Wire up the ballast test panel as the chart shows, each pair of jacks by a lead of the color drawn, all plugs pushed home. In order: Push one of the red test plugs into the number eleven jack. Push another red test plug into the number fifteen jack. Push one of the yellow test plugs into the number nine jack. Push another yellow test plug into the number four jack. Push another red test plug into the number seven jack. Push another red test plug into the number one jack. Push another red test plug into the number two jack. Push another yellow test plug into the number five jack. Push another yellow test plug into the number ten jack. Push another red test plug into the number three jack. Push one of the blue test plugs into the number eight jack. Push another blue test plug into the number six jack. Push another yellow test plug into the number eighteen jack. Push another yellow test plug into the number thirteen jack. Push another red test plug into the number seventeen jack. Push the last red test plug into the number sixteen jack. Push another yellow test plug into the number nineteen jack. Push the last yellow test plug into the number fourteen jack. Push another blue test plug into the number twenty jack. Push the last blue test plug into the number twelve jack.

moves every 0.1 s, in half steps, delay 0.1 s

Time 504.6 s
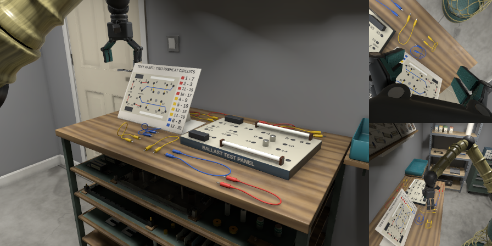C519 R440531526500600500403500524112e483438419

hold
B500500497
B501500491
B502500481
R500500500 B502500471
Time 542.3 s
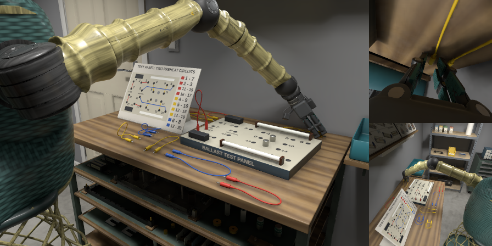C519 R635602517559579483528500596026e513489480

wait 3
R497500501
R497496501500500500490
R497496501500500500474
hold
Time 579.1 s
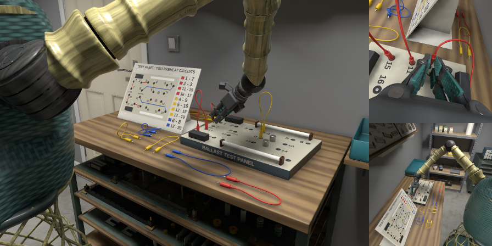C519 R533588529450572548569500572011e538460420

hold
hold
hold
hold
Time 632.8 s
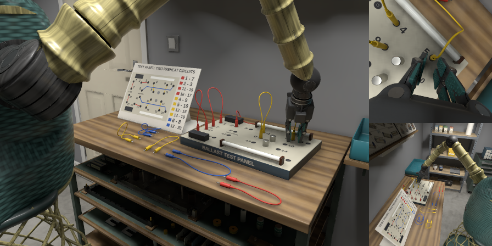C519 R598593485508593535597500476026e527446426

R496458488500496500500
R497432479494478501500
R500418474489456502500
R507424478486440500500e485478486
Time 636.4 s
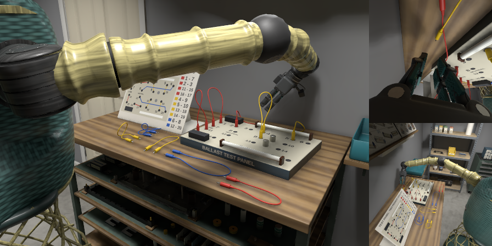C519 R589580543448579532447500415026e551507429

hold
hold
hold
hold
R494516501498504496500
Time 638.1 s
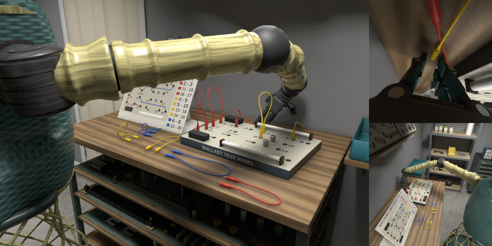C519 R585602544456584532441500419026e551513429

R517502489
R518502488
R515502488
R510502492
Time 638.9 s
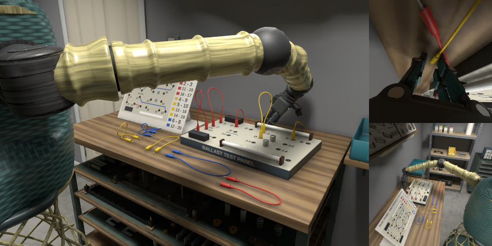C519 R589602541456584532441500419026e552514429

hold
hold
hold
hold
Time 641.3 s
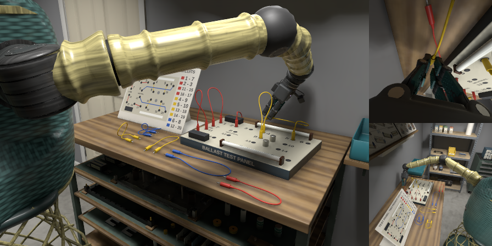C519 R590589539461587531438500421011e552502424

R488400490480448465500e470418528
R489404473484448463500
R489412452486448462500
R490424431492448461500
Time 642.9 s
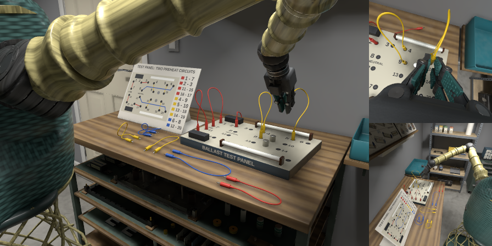C519 R586565477538580546577500436011e541472344

R503594495519470486500e513576466
R504580498512484493500e515564484
R501558498
R500538500
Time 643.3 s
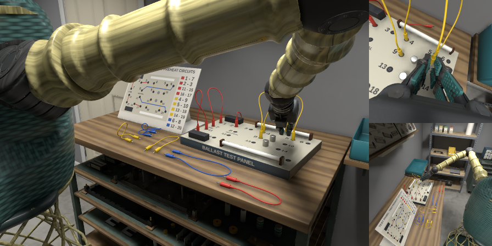C519 R586584475534571562588500452011e543486336

R499520502
hold
R500502500
hold
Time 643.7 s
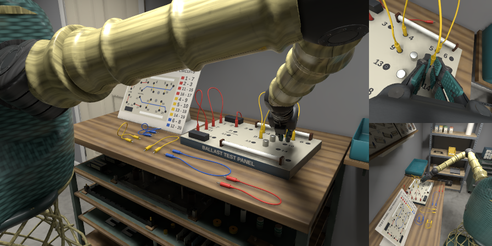C519 R586588475534571562588500452011e544490336

hold
hold
hold
R499502502
R501506503
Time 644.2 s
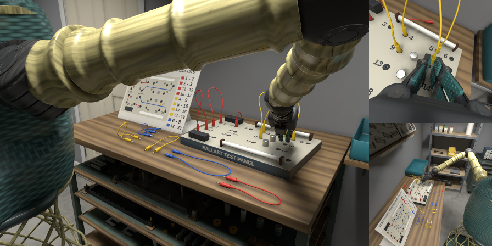C519 R586588475534571562588500452011e544490336

R499508504501500498500
R499510504
R499510502
R499508502
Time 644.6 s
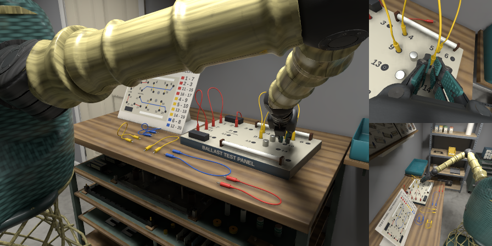C519 R586590476534571562588500452011e545492337

R499508502
R500508500
R500506500
R500508500
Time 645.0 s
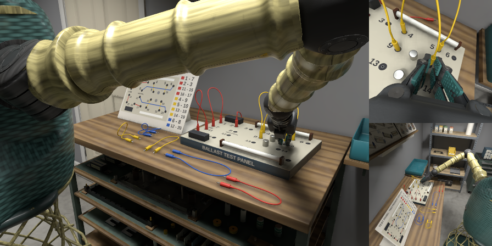C519 R587592476534570562588500452011e545493337

hold
R499504502497500501500
R497502501486500507500e502442544
R498500499473500516500e500404577
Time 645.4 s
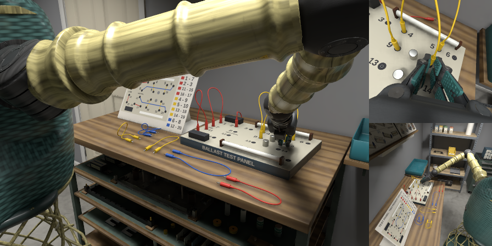C519 R587593476534570562588500452011e546493338

R498496499466500518500e497400589
R497492498465502517500e495422583
R498492499466502516500e499450571
R501494498470500516500e501472556
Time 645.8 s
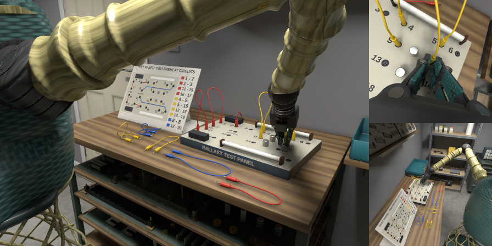C519 R586592476524586545588500452011e545474354

R500496500481500511500
R498498499
hold
hold
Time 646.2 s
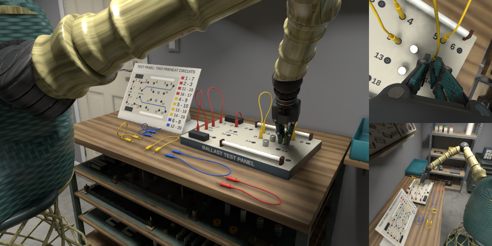C519 R586591476517593532588500452011e545470362

hold
R499502502
R497506501
R498512499
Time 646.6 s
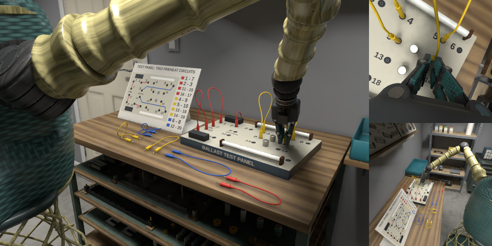C519 R586591476518593532588500452011e545470362

R498518499
R498524499
R498528499
hold
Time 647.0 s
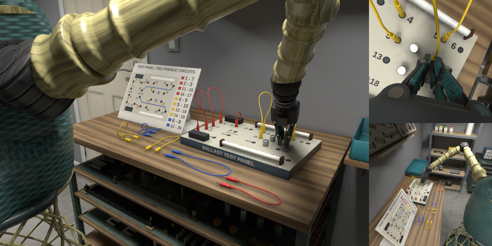C519 R586593476518593533588500452011e545470363

hold
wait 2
R498508499
R498502499496500502515
R498500499
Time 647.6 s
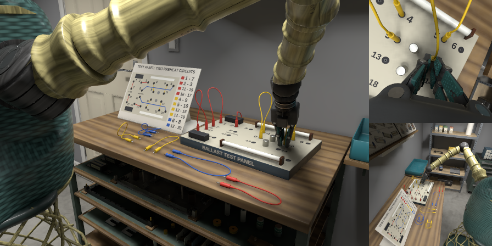C519 R586593476518593533588500452011e546471363

hold
hold
R498494499
R496478495
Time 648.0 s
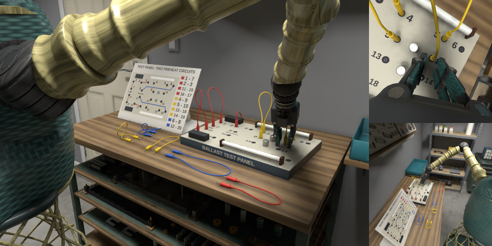C519 R586593475518593532588500452026e546470363

R492456487e489492466
R487424477e480486444
R484400470499502502500e469474434
R478390471496516502500e461454453
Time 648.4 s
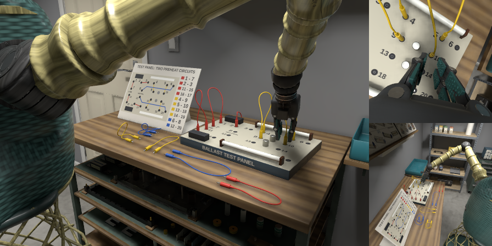C519 R585584472518593532588500452026e543468356

R477392480492536504500e459434485
R481408500489556509500
R486426517487570513500
R494442539488576514500
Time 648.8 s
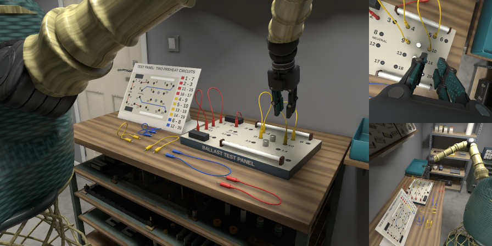C519 R580562468521595523573501432026e535455352

R503452554490576515500e481440617
R510466564493576517500e490464620
R517480569496576517500e496480619
R519486573499576516500e500494613
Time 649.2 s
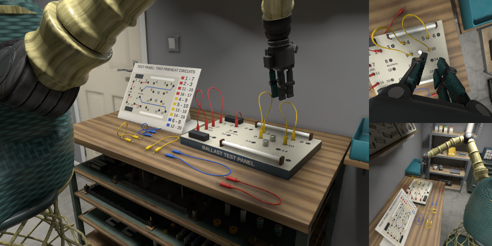C519 R581551478517598505524501403026e530442375

R519488573501576517500e502504602
R522492569503576517500e505514591
R524496569506576516500e506518578
R528502566510576514500e508522568
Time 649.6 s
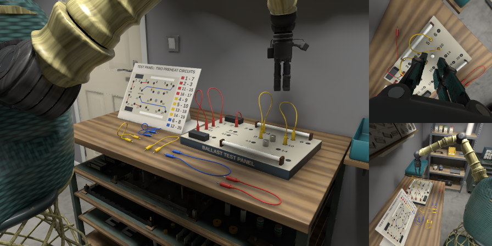C519 R586549494505600498466500406026e530442398

R529506565511574512500e506524559
R527512561514574512500e508526550
R528516559515576510500e506522542
R529520555517576507500e503516535
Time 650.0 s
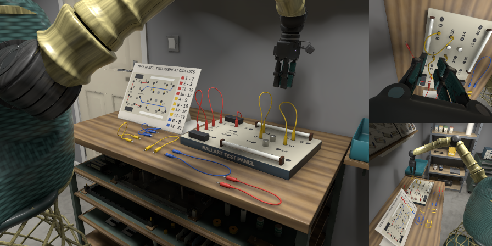C519 R592550508495600506421499439026e532447412

R529526550517576504500e498510532
R528528545519576500500
R526530544520576499500
R524534540519576496500
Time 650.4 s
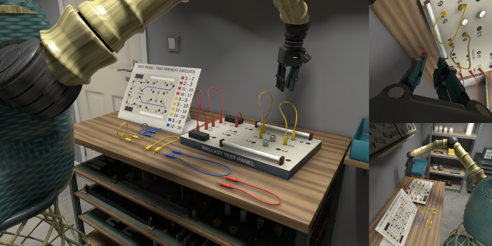C519 R598555520498598520400500493026e532450421

R522536536518576495500
R520536535515576491500
R520536532515576488500
R515536532513572487500
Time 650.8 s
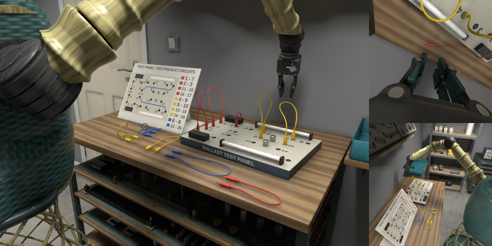C519 R604563528515595529413499549026e525448434

R515536529512570486500
R513538523508568484500e410520633
R510538518505564484500e413536629
R506538513504558486500e413550625
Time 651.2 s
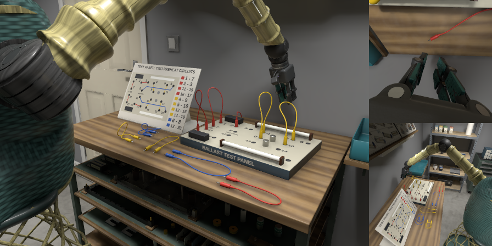C519 R607572535538590522450499587026e509450459

R504540505503554485500e414560616
R500538500502544487500e427562596
R499528497499530490500e449550567
R501516496499518494500
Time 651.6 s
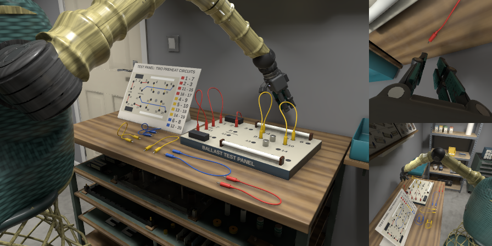C519 R608581537551586507488499599026e493462482

hold
hold
hold
hold
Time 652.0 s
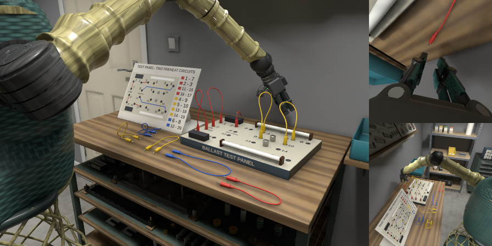C519 R608583537554584503495500600026e489466487

hold
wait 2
R501500498
hold
hold
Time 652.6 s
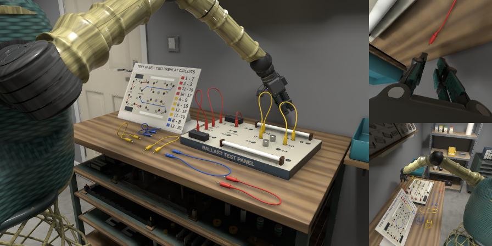C519 R608583537554584503495500600026e489466487

R498500499
hold
R500500500
R499512497498508499500
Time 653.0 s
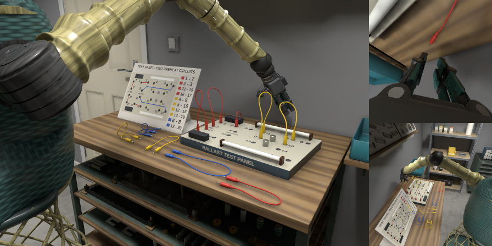C519 R608583536554584503495500600026e489466487

R499528494498516499500
R496546495501522498500
R497556493501526498500
R497554493500522500500
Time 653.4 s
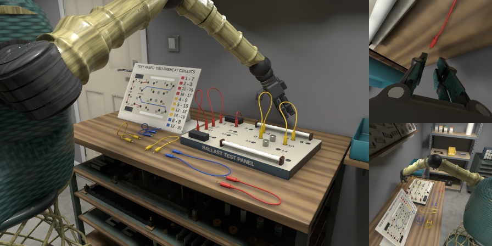C519 R608589535554584497506500600026e487472492

R498548496500516500500
R499538497
R498532499500504500500
R501520498
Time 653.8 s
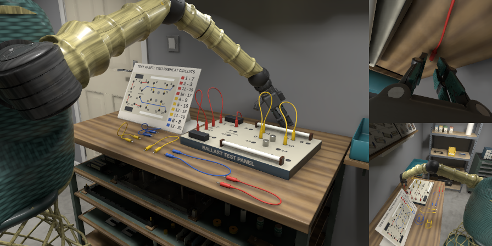C519 R607599534553584490518500598026e487483496

R500514500
R500504500
hold
hold
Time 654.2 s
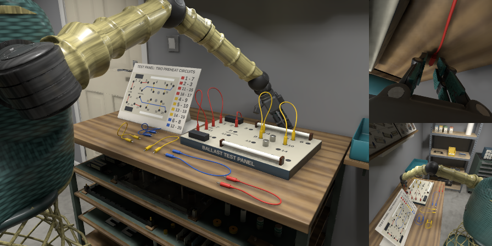C519 R607602534553584490519500598026e487485497

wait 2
R499500502
R499498502500500500490
R499498502500500500490
R499496502500500500478
hold
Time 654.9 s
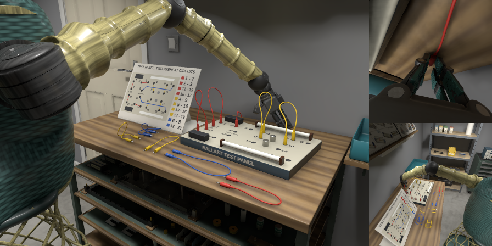C519 R607602534553584490519500598016e487485497

hold
hold
R500498500
R500484500
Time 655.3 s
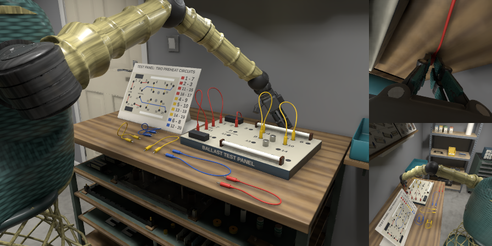C519 R607602534553584490519500598011e487485497

R498466499500502500500
R499442497502514508500
R501424496503528517500
R503418492510544525500
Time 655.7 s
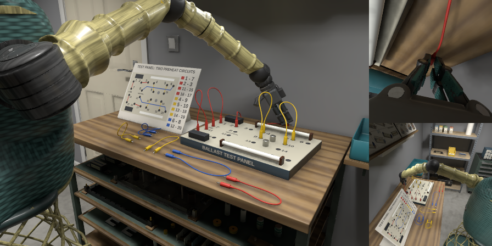C519 R607593534549586487526500597011e487481496

R496424488514556533500
R487426484519562534500
R477428480522562531500
R465434477526562529500
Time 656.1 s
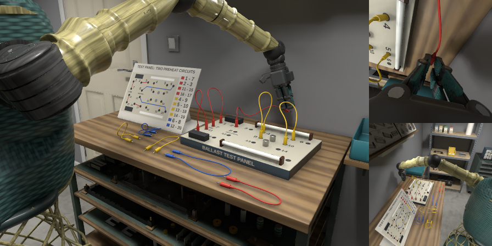C519 R606576531523596483563499578011e495474488

R454436475530562527500
R447442472532562524500
R439448472535562520500
R433454470538564515500
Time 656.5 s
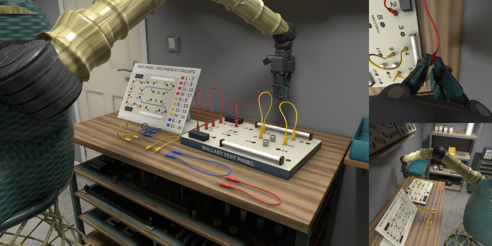C519 R596563526501600500591499541011e497459477

R426460471538564511500
R420466472537562505500
R417476474538560501500
R418500475538562496500
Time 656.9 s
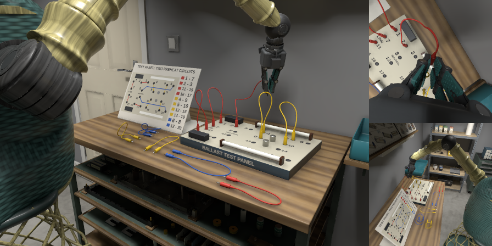C519 R580556520503596529600499495011e488437465

R427522476535558494500
R455526485522540495500
R483518496511520498500
R496516502506510499500
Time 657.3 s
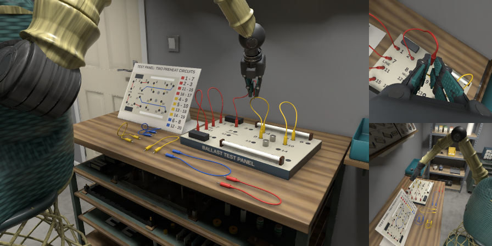C519 R567559516520587545592500460011e483422449

R496514502505508496500e519500482
R497512501505508496500e520500480
R497512501507510497500e525500476
R497516501507510497500e540502461
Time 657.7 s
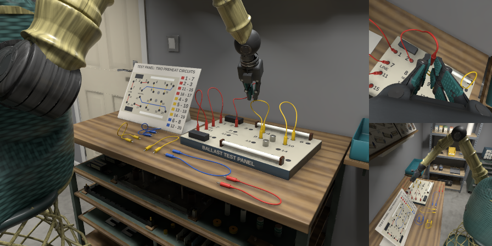C519 R567562517525585546589500454011e487422445

R497516501505510496500e557506442
R498512499504510498500
R494516498506508499500
R489522502506508499500
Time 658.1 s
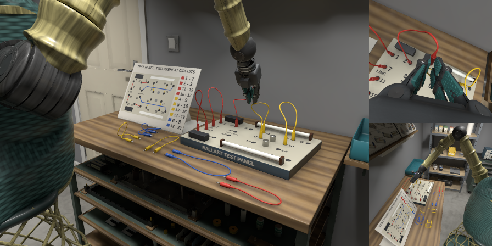C519 R566565517530583547585499447011e497423435

R497516501507510497500
R503520499508514496500
R496538502509518494500e602586426
R494556506511520491500e594600452
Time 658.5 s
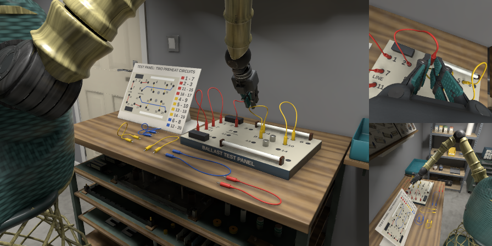C519 R565571517537580548579500439011e521434412

R498564506510518492500
R499566502
R497554501503502499500
R497536501
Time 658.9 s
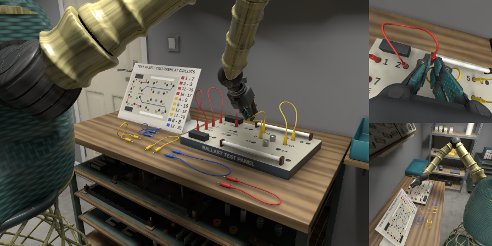C519 R565584517545576547573500431011e537453406

R498522499
hold
hold
hold
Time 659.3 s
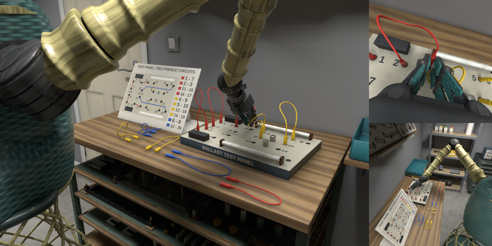C519 R565588517545576548573500431011e540458406

hold
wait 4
R499500502
hold
R497500501
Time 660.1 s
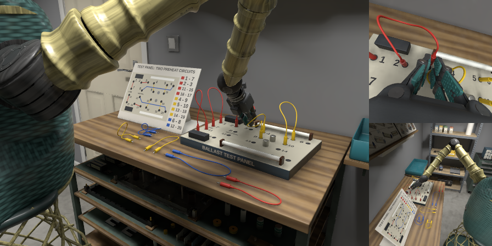C519 R565588517545576548573500431011e540458406

hold
hold
hold
R499504502
R500508500
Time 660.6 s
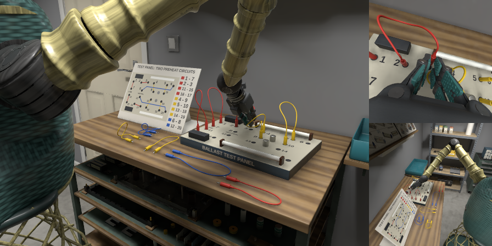C519 R564588517545576548573500431011e540458406

R500510500
R500510500
R500510500
R500510500
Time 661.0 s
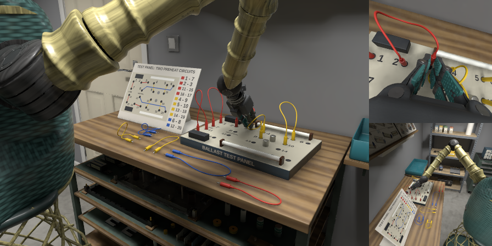C519 R565591517545576548573500431011e541460406

hold
R500504500
hold
hold
